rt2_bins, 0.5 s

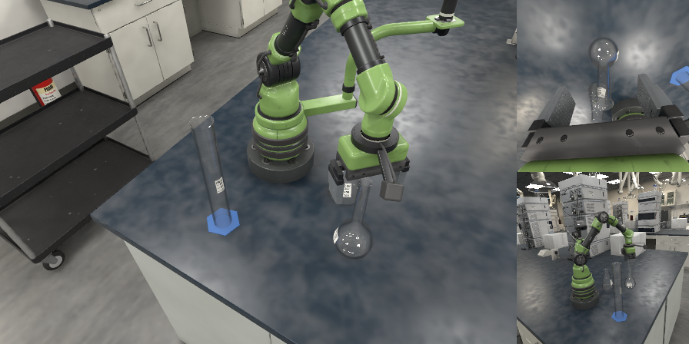R 312 74 993, 0 0 -100, 0 -100 0, 94. Camera 695 -164 1446, -71 10 -69, 20 98 -7

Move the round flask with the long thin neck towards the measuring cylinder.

0 128 128 126 128 128 128 110
